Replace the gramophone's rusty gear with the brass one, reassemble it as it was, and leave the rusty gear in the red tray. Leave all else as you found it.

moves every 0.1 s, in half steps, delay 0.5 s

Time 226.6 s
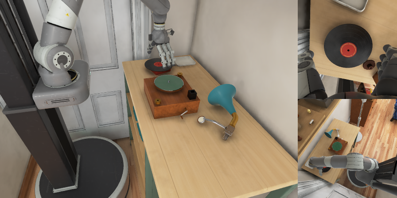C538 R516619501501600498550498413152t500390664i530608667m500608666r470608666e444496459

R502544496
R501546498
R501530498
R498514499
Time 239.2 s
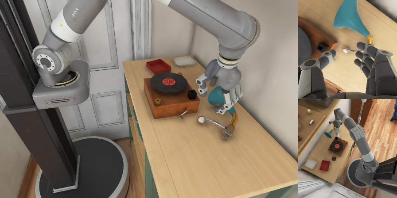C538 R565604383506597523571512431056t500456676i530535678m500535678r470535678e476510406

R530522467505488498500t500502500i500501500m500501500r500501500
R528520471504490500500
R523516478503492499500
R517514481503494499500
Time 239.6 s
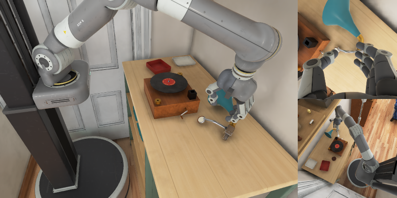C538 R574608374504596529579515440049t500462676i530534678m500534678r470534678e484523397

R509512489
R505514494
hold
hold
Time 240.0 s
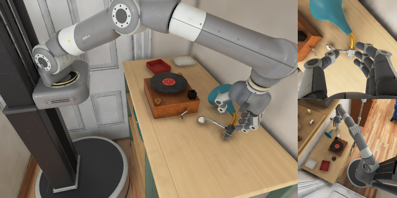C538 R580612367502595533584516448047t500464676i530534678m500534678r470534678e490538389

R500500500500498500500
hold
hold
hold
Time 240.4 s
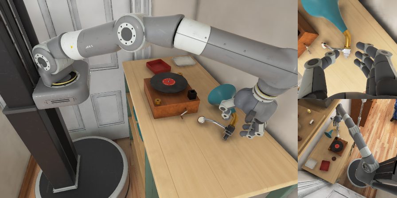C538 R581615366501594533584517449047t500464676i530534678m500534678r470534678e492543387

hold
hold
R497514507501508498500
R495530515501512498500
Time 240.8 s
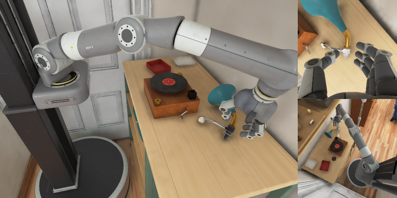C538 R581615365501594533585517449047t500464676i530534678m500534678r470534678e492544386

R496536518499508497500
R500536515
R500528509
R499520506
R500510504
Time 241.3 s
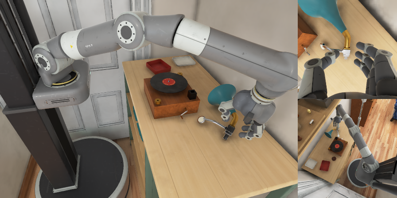C538 R581619368504594534582516445047t500464676i530534678m500535678r470534678e491540388

hold
Rt500499500
hold
Rt500504500i500496500m500496500r500496500
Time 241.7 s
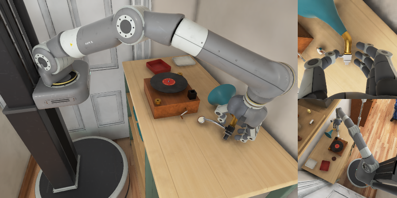C538 R581625370505594533582516444047t500464676i530534678m500535678r470534678e491539390

R501500498500500500500i500495500r500495500
Rm500496500
Rt500504500i500495500m500496500r500495500
Rt500504500i500495500m500496500r500495500
Rt500504500i500495500m500496500
Rt500504500i500495500m500496500r500496500
Rt500504500i500495500m500496500r500496500
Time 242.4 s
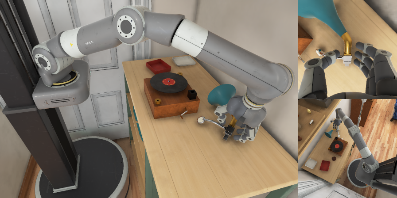C538 R581625370504594533582516444041t500466676i530530678m500531678r470530678e491539390

Rt500504500i500495500m500496500r500496500
Rt500504500i500495500m500496500r500495500
Rt500504500i500495500m500496500r500501500
R499500502t500504500i500495500m500496500r500501500
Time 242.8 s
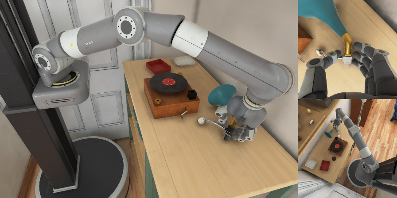C538 R581625370505594533582516444034t500470676i530526678m500527678r470526678e491539390

Rt500504500i500495500m500496500
Rt500504499i500497499m500498500r500497499
Rt500516493i500492496m500492497r500490497
Rt500527488i500486494m500486495r500484495
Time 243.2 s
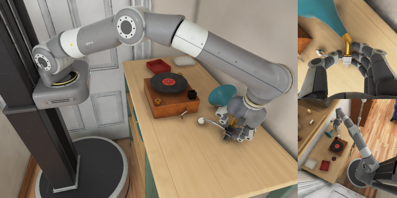C538 R581625370505594533582516444026t500474676i530520678m500523678r470522678e491539390

R500498500t500530485i500485493m500484493r500484494
R500488500t500529486i500485494m500484494r500484494
R498476499m500483494r500483494
R494460504503498499500m500484494
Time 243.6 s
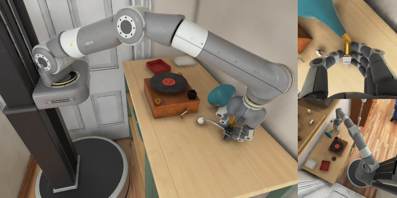C538 R581625370505594533582516444021t500476676i530517678m500521678r470522678e491539390

R489448510508494497500i500486495
R478436521517488490500
R465430530525482487500
R457430538530478487500
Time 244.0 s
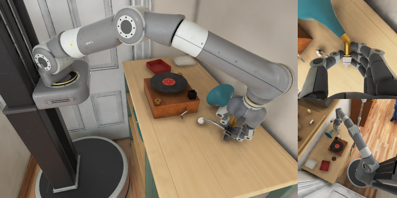C538 R581623370505594533582516444018t500478675i530515677m500520677r470521677e491538390

R458438540532478488500
R458452540535478490500e476480480
R458462540536476492500e484496477
R460472541536476494500
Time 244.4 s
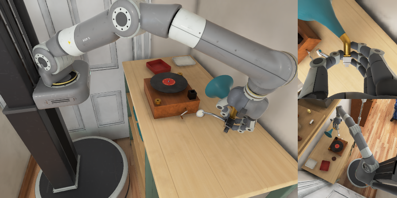C538 R576610374507590544587516453018t500478675i530515677m500520677r470521677e485528388

R460478541536476494500
R460482541536478494500
R460484541537478497500
R460486541538476499500
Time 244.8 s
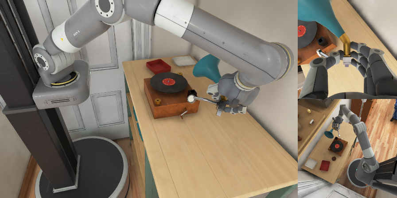C538 R567598384506576565595516473018t500478675i530514677m500520677r470521677e478522384

R462490540536476498500
R462492540535478500500
R466496537531480503500
R479500521521486503500
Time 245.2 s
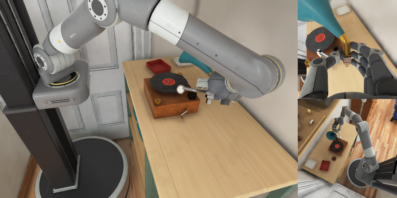C538 R558593393497557582599515493018t500478675i530514677m500520677r470521677e476523378

R495500506
hold
hold
R499500502i500488495m500484494r500482493
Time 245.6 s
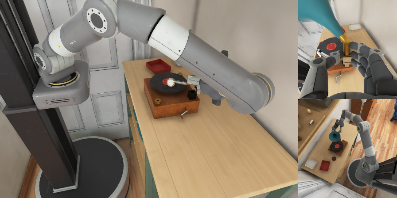C538 R550591402483535592598513513018t500478675i530514677m500520677r470521678e477529373

hold
hold
R503506503499500508500
R506514505497500512500
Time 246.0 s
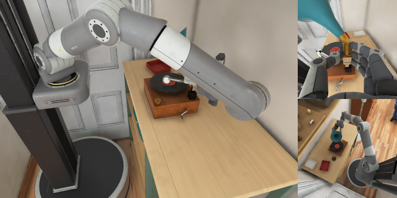C538 R549591403481532593598513516018t500478675i530514677m500520677r470521678e477531372

R505514504497500507500
R502510501498500504500
R500504500
R503502503
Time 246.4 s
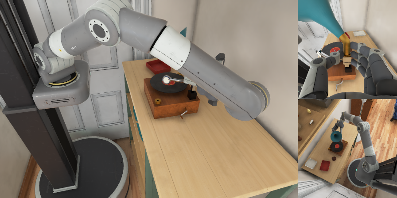C538 R549591403480532593598514516018t500478675i530514677m500520677r470521678e478532372

R502500505
R502500505
R501502503503500497500
R498504499509500495500
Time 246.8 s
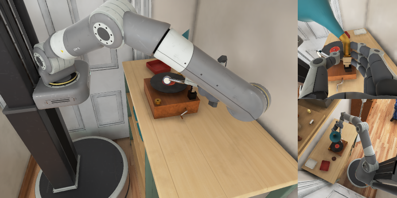C538 R550594404479532592597519516018t500478675i530514677m500520677r470521678e480534373

R496506494511500494500
R495506491514500493500
R495504496
hold
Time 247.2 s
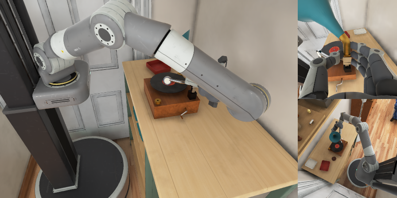C538 R550594405479532592597518516018t500478675i530514677m500519677r470521677e480534373

hold
hold
R500500500503500499500
hold
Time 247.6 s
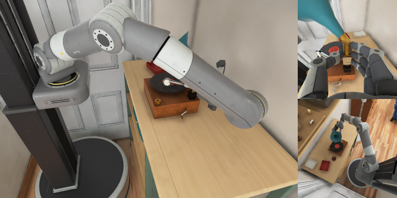C538 R550596403480526595598513517018t500478675i530514677m500519677r470521677e479537369

hold
hold
R495506496511500494500
R491516490522500490500
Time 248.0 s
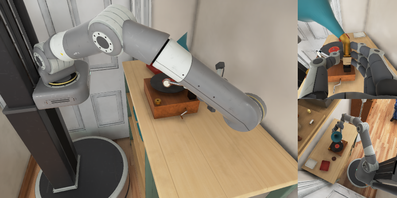C538 R550596403480525595598512517018t500478675i530514677m500519677r470521677e479537369

R493524490518500493500
R499524497
R499512502t500528487i500489496
R499504502
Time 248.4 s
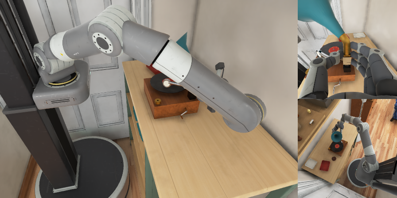C538 R549596403481523595598509518018t500478675i530514677m500519677r470521677e479538368

hold
hold
Rt500514494i500494498m500492497r500490497
Rt500499500i500499500m500499500r500499500
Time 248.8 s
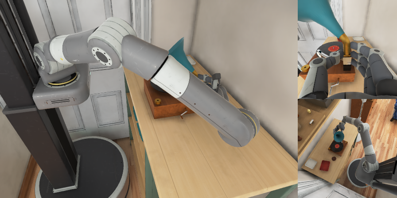C538 R549600402481515597598504518018t500478675i530514677m500519677r470521677e479544364

Rt500498500i500502500m500501500r500501500
Rt500498500i500503500m500503500r500503500
Rt500497500i500504500m500504500r500504500
Rt500492500i500512500m500509500r500508500
Rt500486500i500517500m500512500r500511500
Rr500508500
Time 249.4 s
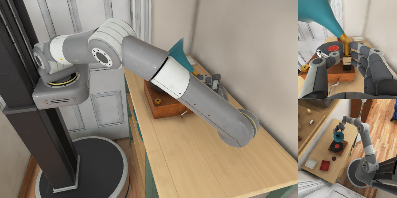C538 R549600402481515597598504518022t500476675i530516678m500521677r470523678e479543364

Rt500493501m500506501
Rt500498501
hold
Rt500501500
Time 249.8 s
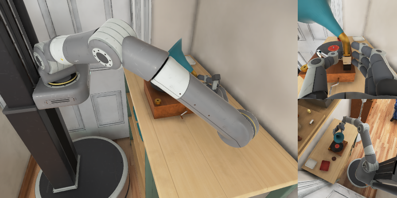C538 R549600402481515597598505518035t500469675i530525678m500528677r470530678e479544364

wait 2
R501498487
R505494469
R510492454
R510492448
R500492447496500498500
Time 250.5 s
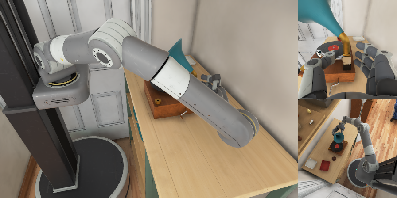C538 R549600402481515597598505518048t500463676i530534678m500534678r470534678e479544364

R484492447488500497500
R460490452478500495500
R438494463467498492500
R423494472460498491500
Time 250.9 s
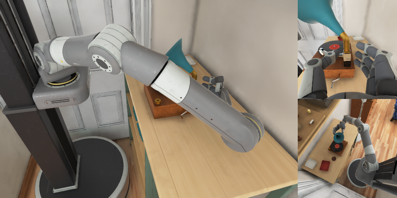C538 R550599394481516597598505518048t500463676i530534678m500534678r470534678e479550361

R416494473458498492500
R412494472456498491500
R413496479456498491500
R417496489456498491500
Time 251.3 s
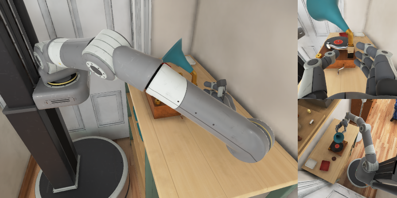C538 R542598382482532593598504518048t500463676i530534678m500534678r470534678e472539358

R419498499456496491500
R423500511458496492500
R424500523458496492500
R429502532458498492500
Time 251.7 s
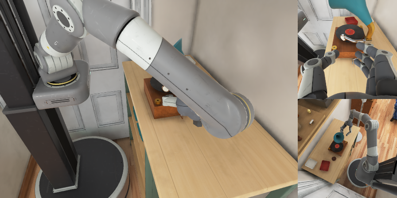C538 R523598377485560578599503517048t500463676i530534678m500534678r470534678e457513368

R432502544459498493500
R433504551462496492500
R433506562462496492500
R434506578464498493500
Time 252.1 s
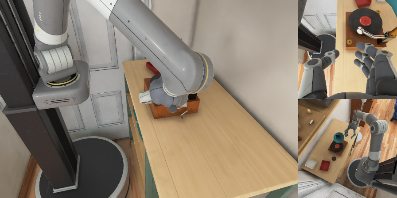C538 R508598378489580558598501517048t500463676i530534678m500534678r470534678e441493387

R440508594468496494500
R450508607476496496500
R462508614484496497500
R471508619489498500500e440508550
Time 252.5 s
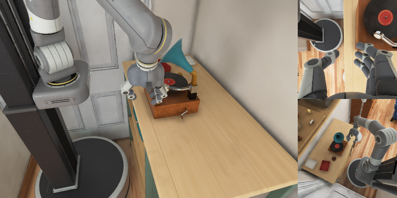C538 R491600389494596528598500519048t500463676i530534678m500534678r470534678e421482411

R478508622494498499500e457508538
R483508622496496498500e468506523
R493510619496496498500e490502507
R516512612497498501500e532496488
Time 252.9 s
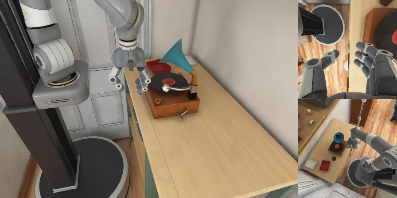C538 R481601408498600509598500521048t500463676i530534678m500534678r470534678e400481429

R542516598500498500500e575490470
R560516571502498501500
R570516553
R579516544503498499500
